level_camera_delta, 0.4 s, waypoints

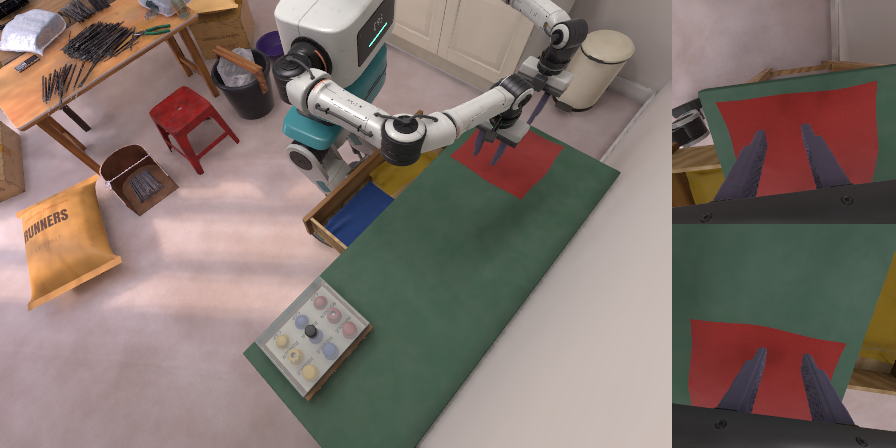R 359 852 635, 6 100 8, -73 -1 68, 46. L 492 851 773, -8 99 -7, 73 1 -68, 46. Base. Camera 1702, -9 89 45, 100 10 0

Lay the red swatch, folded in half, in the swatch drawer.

R524554490500501499500 L525555488500500499500 B500500500
